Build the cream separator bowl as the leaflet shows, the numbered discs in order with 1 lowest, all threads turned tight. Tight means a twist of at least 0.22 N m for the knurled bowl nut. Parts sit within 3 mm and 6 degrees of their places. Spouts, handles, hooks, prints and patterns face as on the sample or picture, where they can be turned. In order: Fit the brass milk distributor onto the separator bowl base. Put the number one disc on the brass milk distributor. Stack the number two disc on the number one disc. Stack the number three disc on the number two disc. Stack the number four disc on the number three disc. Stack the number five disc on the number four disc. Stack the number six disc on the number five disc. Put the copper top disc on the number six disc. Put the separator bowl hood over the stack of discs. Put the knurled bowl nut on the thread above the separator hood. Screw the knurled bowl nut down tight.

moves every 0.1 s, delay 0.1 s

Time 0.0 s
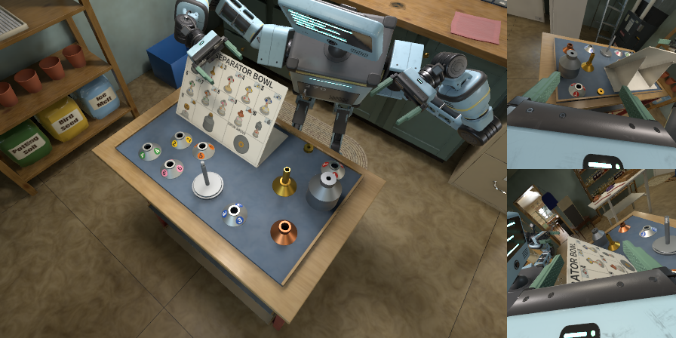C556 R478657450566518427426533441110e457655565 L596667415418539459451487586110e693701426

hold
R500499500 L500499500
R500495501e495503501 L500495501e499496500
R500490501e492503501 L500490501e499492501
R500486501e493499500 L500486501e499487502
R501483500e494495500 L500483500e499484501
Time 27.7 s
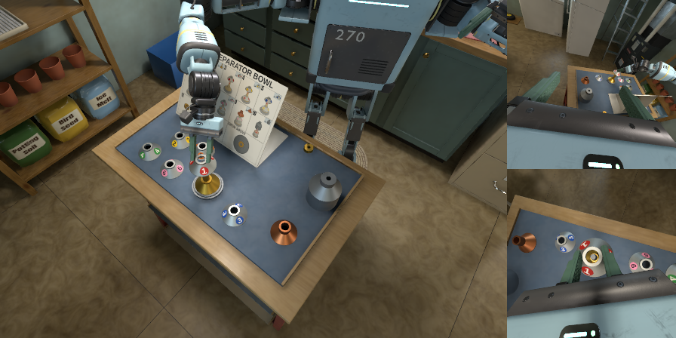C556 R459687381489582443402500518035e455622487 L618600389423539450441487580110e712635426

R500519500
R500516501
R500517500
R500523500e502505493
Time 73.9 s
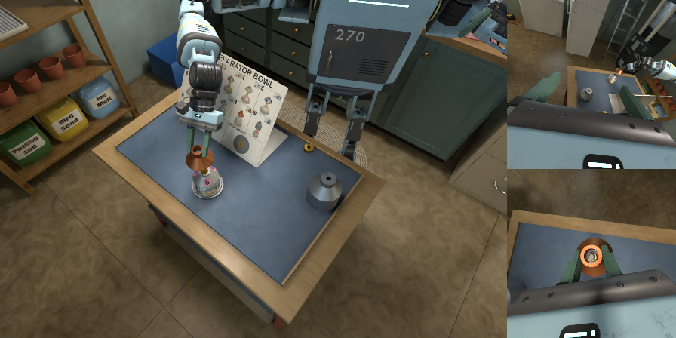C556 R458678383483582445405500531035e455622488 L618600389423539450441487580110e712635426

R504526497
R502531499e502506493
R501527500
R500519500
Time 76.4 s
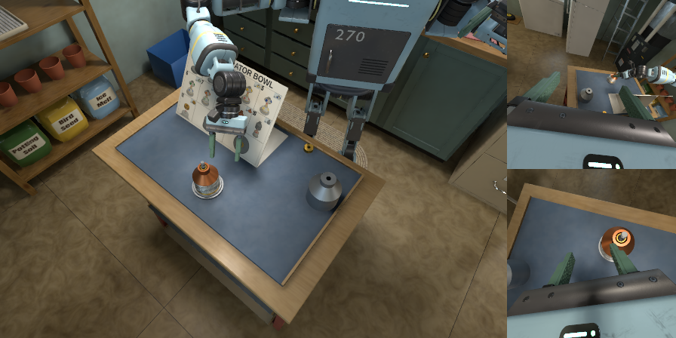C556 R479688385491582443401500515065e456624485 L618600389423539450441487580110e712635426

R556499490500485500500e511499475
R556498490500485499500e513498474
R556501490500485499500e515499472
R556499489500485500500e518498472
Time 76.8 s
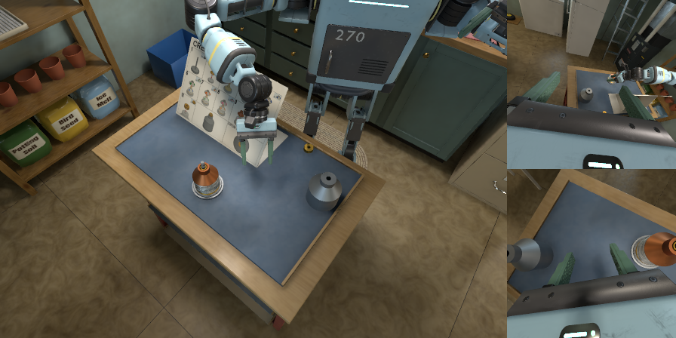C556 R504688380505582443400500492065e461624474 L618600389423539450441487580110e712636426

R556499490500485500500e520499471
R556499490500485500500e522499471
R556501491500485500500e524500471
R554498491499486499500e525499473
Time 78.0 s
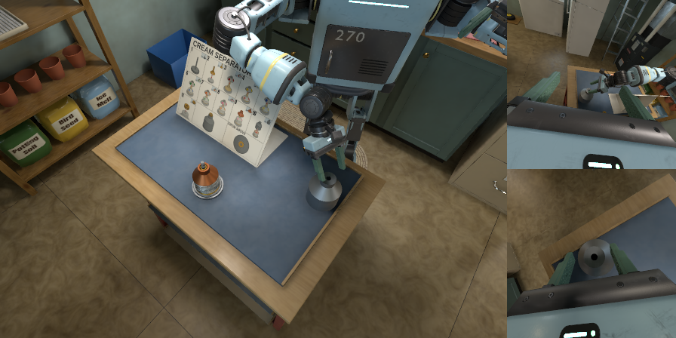C556 R556687371530582452415500447065e483624447 L618600389423539450441487580110e712635426

R500507500
R500514500
R500518500
R500517500
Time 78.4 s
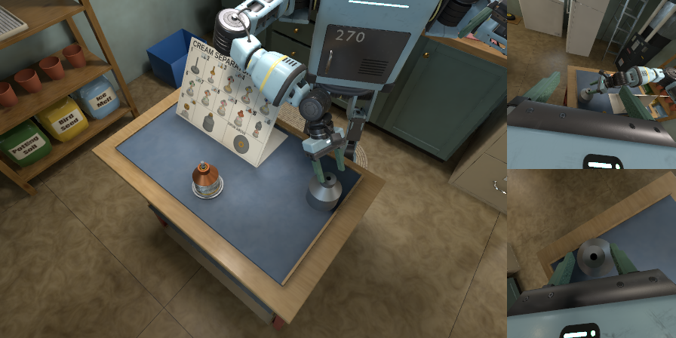C556 R556691371530582452415500447065e483627447 L618600389423539450441487580110e712635426

R500516500
R500513500e502504499
R500508500
R500503500
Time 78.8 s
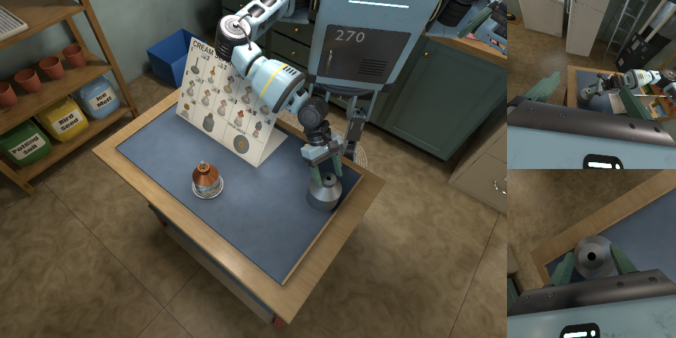C556 R555697371530582452415500447065e484629446 L618600389423539450441487580110e712635426

hold
hold
R500500500500500500460
R500500500500500500460
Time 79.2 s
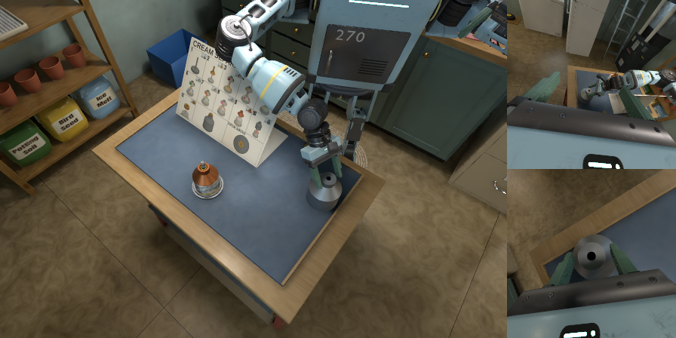C556 R556698371530582452415500447065e484629446 L618600389423539450441487580110e712635426

R500500500500500500460
R500500500500500500460
R500498500500500500490
R499491500500501500490
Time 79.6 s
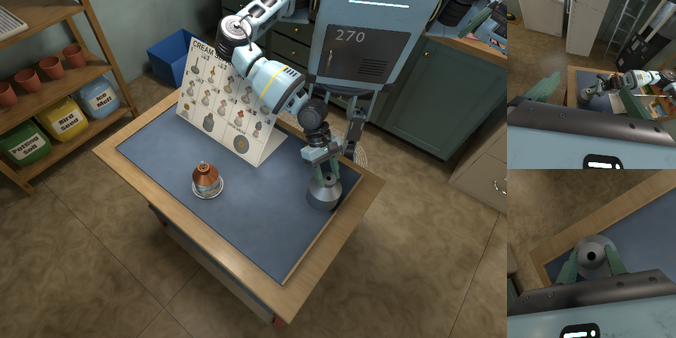C556 R556698371530582452415500447047e484629446 L618600389423539450441487580110e712635426

R496480500500502500490
R485471500499506500500
R473467502499511500500
R462469503500515500500e480482518
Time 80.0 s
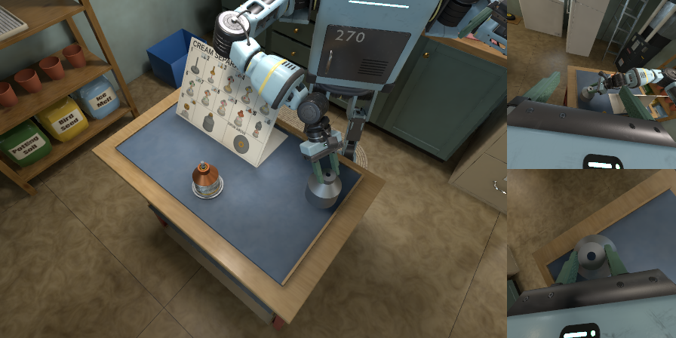C556 R553691371528582450413500451047e482626448 L618600388423539450441487580110e712635426

R457471503500518499500e480483520
R455474503500519500500e481486521
R455473503499519500500e483487520
R455474504500519500500e484488520
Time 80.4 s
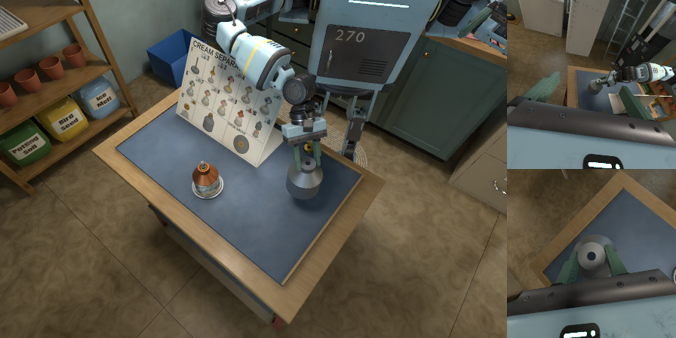C556 R534679372514582445403500475047e473619457 L618600389423539450441487580110e712635426

R454474504500519500500e486489519
R454472504499518500500e488489519
R455473505500518500500e490490517
R457475504500518500500e492491515
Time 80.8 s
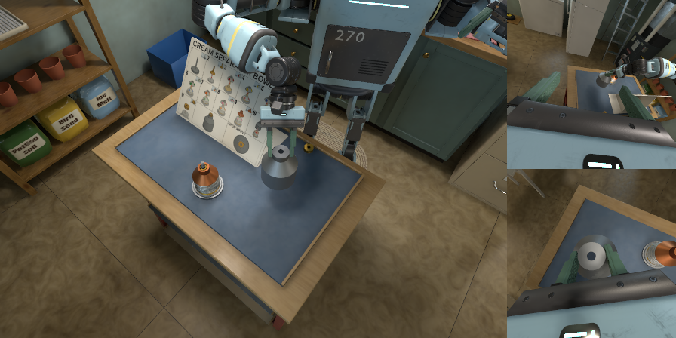C556 R514667374498582443400500504047e467614465 L618600389423539450441487580110e712635426

R461477504500517500500e494492512
R470481503500513500500e495494510
R480488502500508501500e497496506
R490493501499504501500
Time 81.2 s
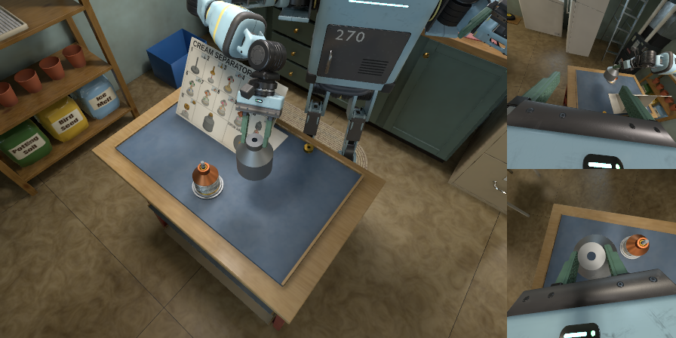C556 R497658376485582445404501528047e464610471 L618600389423539450441487580110e712635426

hold
hold
hold
R492499502 L495508503500501499460
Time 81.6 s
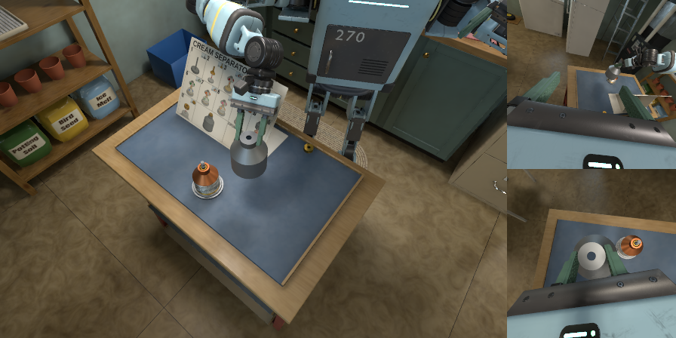C556 R495657376482582445405500531047e464610472 L618600389423539450441487580110e712635426

R481499503 L489518505501502498460
R467499505 L481529508501503496460
R456499506 L476537511501504494466
R450500508501500500500 L473542513501505494500
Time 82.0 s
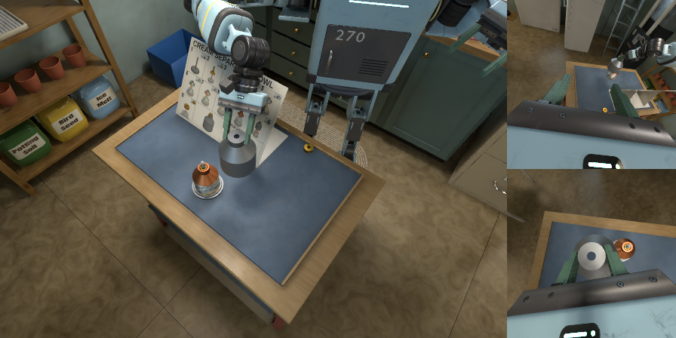C556 R484657378482582445405500531047e461611476 L612609391423543453444489582067e711638425

R450500508e490504521 L472543514501505494500
R455505507e492505518 L473544513501505494500
R462511506e494508513 L473545513501505494500
R477523504e496510507 L473545513502505494500
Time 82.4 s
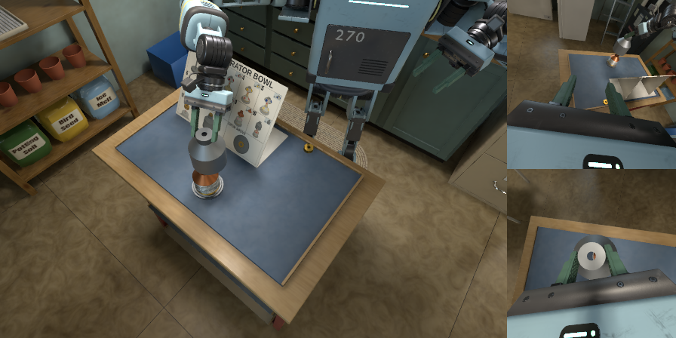C556 R463659381482582446405500531047e456614485 L600629397424551459449493586055e705645422

R492532501e498510501 L472544513502505493500
R500537501e499511498 L473545513501505493500
R501533501e500509497 L473544513501505494500
R500530501 L473544514501505494500
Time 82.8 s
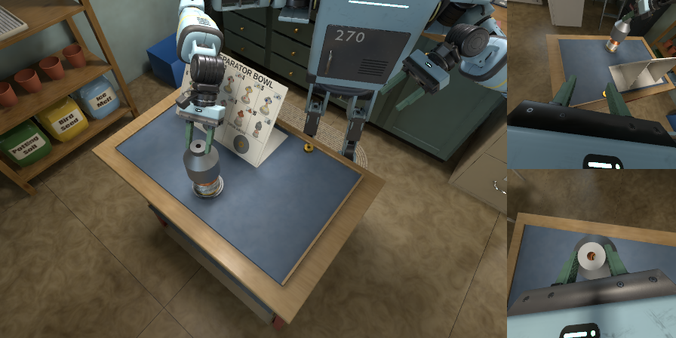C556 R459673381482582446405500531047e455619486 L588649403427559466455496589055e696653419

R501528501 L473544513501505494500
R501526501 L473544513502505494500
R501524501 L473544513502505493500
R500518501 L473544513501505493500
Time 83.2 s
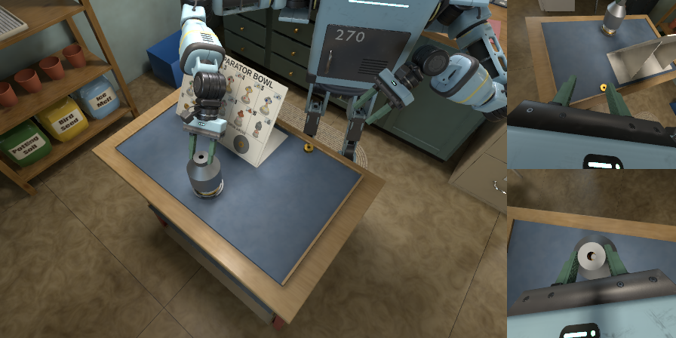C556 R459686381482582446405500531047e455623485 L575668409430567473462498593055e685663418

R500512501 L473544513501505494500
R501509500 L473544513501505494500
R501509500 L473544514501505494500
R500509500 L472544513501505494500e472513503
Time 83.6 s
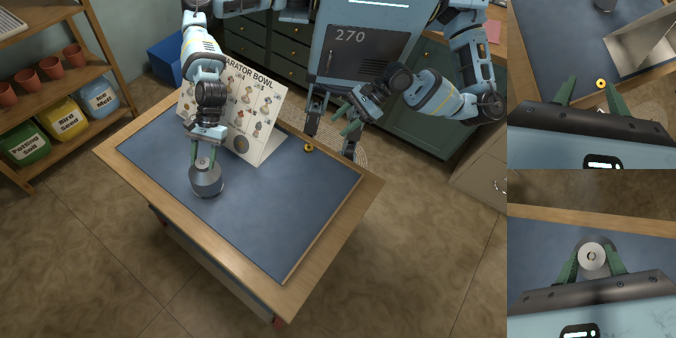C556 R459692381482582446405500531047e456626484 L563688414436574480469500595055e673671419

R500508501 L473543513501505494500
L475541512501505494500
L477537512501504495500
L483529509501503496500
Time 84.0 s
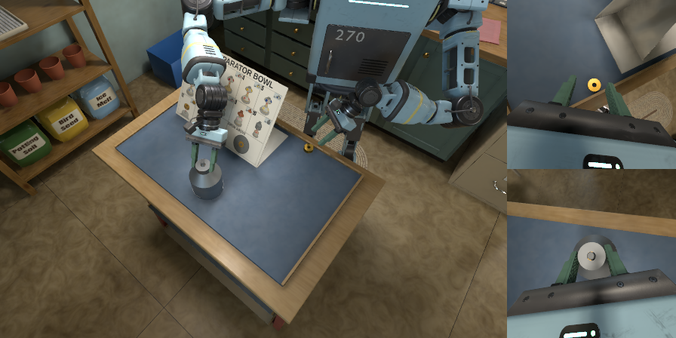C556 R459695381482582446405500531047e456627484 L551707420442580486477501597055e661677422

L489519505501502497500
L495508502
L498502501
hold
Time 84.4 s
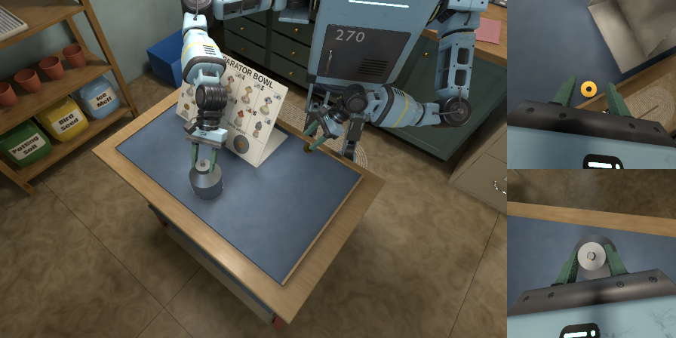C556 R459695381482582446405500531047e456627484 L547714422444582488479501598055e654679423

hold
R500502500501500500519 L502508500
L502516501
L502519501
R500497500 L501516499
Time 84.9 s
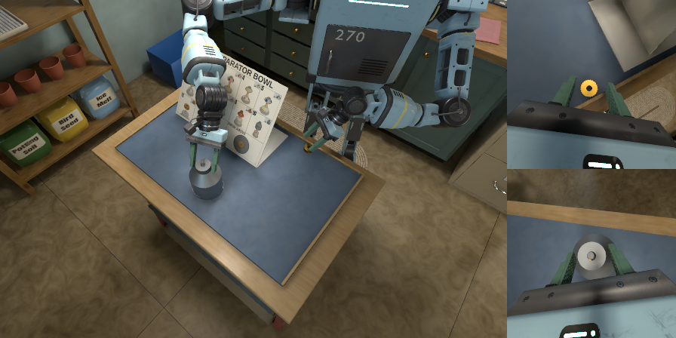C556 R459696382482583447405500531066e456627483 L547718422444582488479500598055e655681425

R500489500 L500510499
R500480500 L500504500500500500460
R500469500 L500501500500500500460
R500463500e499485505 L500500500500500500460
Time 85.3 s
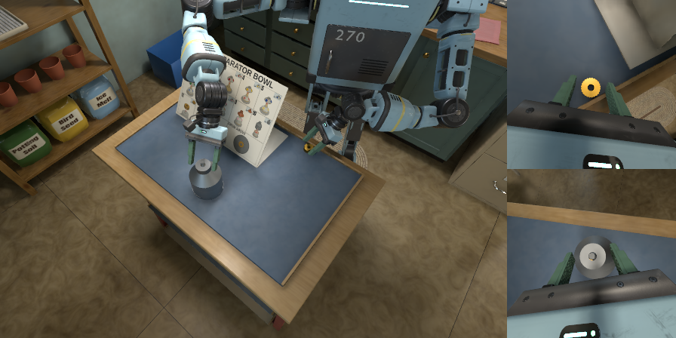C556 R459689382482583447405500531066e456625485 L548723422444582488479500598042e655682426

R500467500 L500500500500500500464
R500478500
R500490500500500500500
L500498500
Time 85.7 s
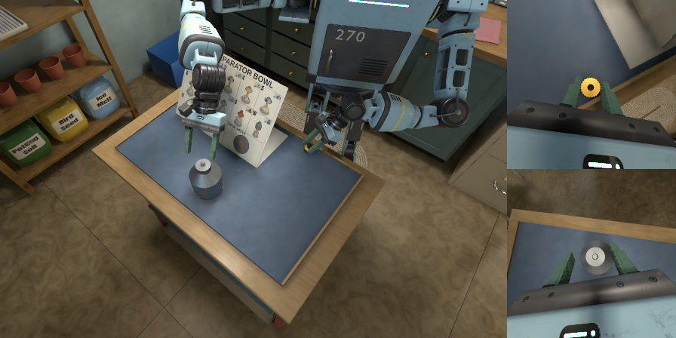C556 R459678382482583447405500531066e455621486 L548723422444582488479500598035e655682426

L500491500
L502482497
L510475488500498500500
L519472479500495500500
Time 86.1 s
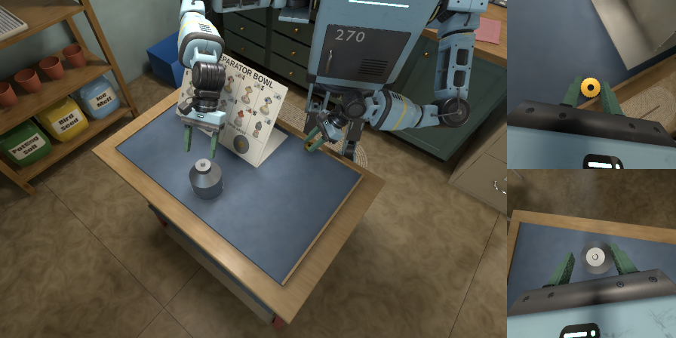C556 R459677382482583446405500531066e455621486 L548719422444582488479500598035e655681425

L527474471500493500500
R500500500 L531477465500492500500
L532478462500492500500
L533478463500492500500e528482492
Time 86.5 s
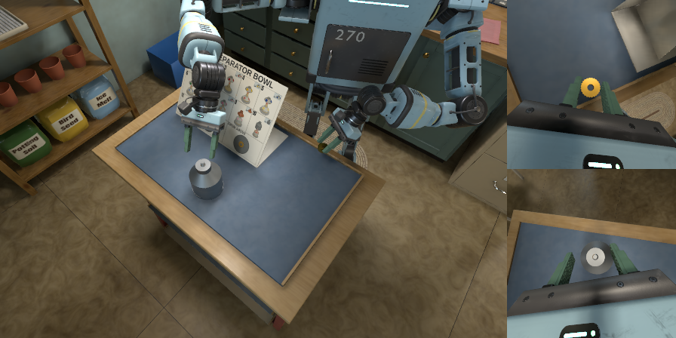C556 R459677382482582446405500531066e455621486 L559708410446582483470500595035e665675421

L533478463500491500500
L533479463500491500500
L532478463500492500500
L533478462500492500500
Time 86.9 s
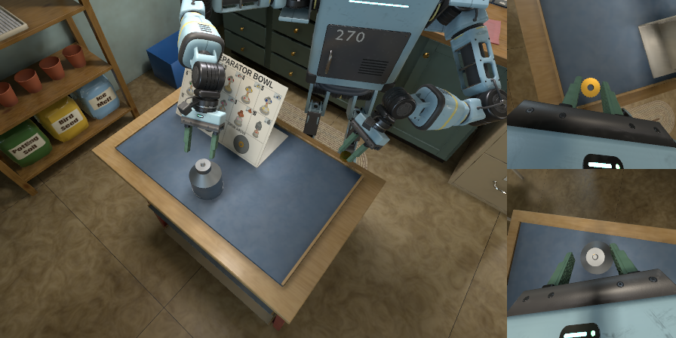C556 R459677382482583446405500531066e455621486 L573698393448582476458500591035e677668418

L533478462500491500500
L533478463500491500500
L533478464499491500500
L533479463499491500500
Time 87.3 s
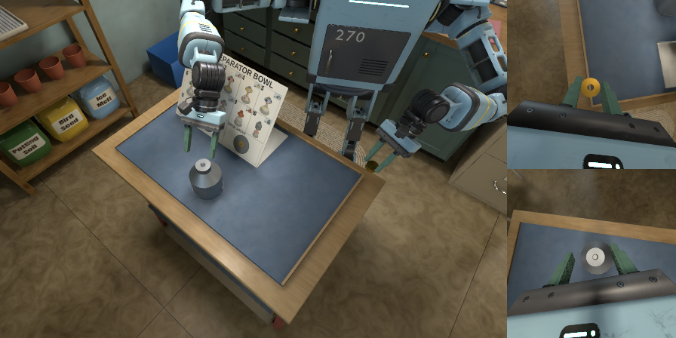C556 R459677382482582446405500531066e455621486 L588688377452582469446500584035e685661418

L531479465500492500500
L528481468500493500500
L522486476500494500500
L514491484500496499500
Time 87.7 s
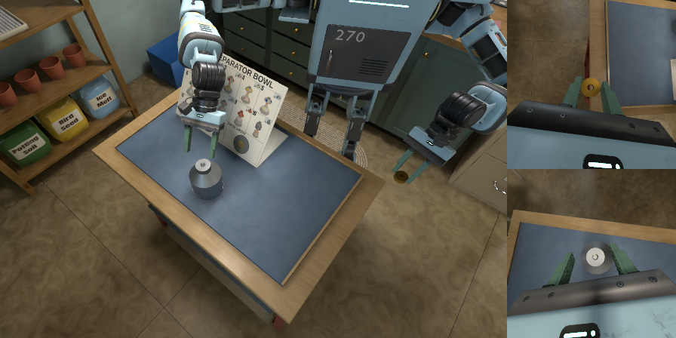C556 R459677382482582446405500531066e455621486 L602679361456582463436500577035e691655417

L507495492
hold
hold
hold
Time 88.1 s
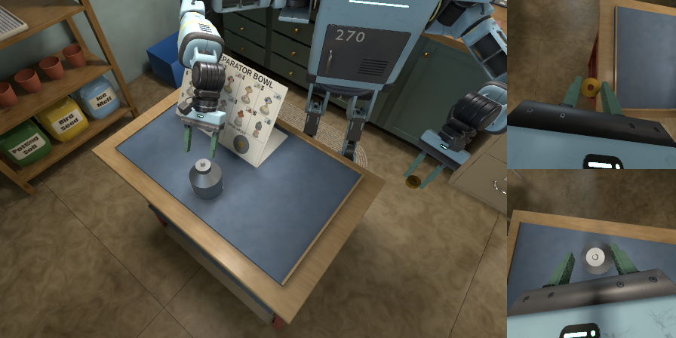C556 R459677382482583446405500531066e455621486 L605677357458582462434500575035e692653417

B500500498
B500499491
B500497482
R499500500 B500495473
B500494464
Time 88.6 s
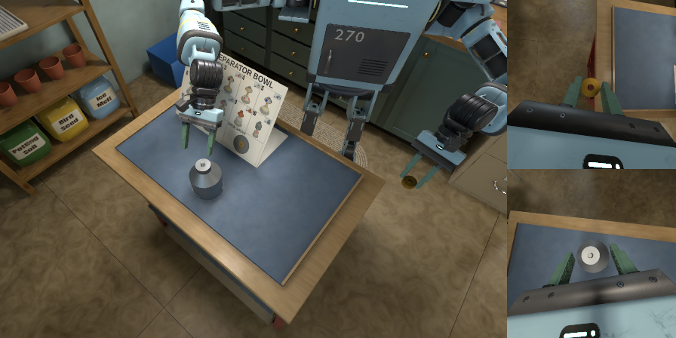C556 R454677387480583447406499535066e453621493 L599677357456582464437500577035e686653413

B501493455
B501491447
B501490441
B500490435
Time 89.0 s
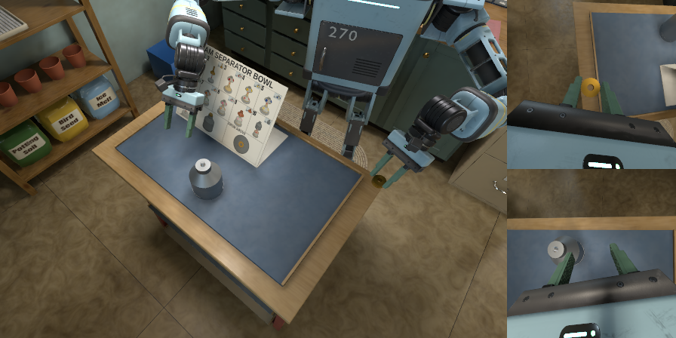C556 R438677405474582450411500546066e451621509 L579677358452582469446500584035e673653404

B500489430
B500488426
L500499501500500501500 B500487423
B501487420
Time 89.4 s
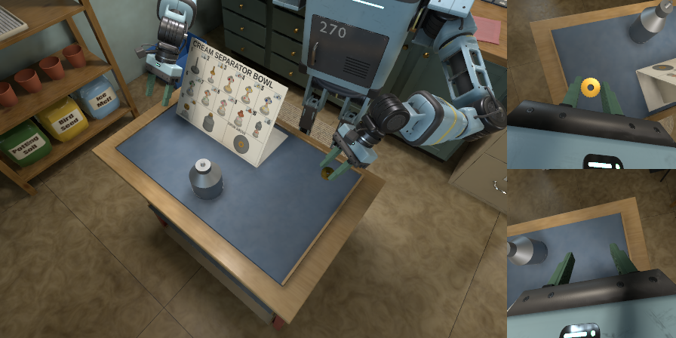C556 R416677442464582457423500564066e450621541 L544677366447582480465500594035e645653391

B501487420
B500487421
B500488422
B500488425
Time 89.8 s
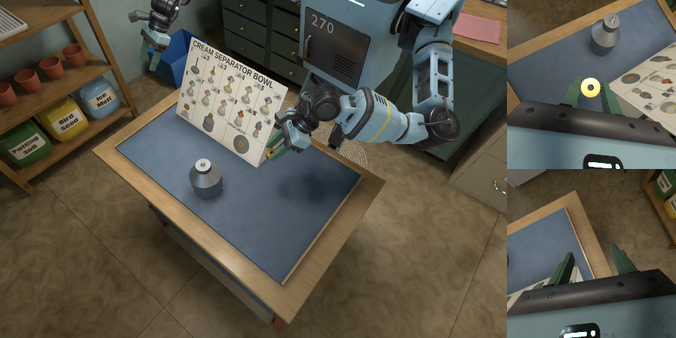C556 R401677489454583467441500581066e458621576 L506677384443582494489500599035e611653383

B500488429
B501489433
B501491439
B500492446
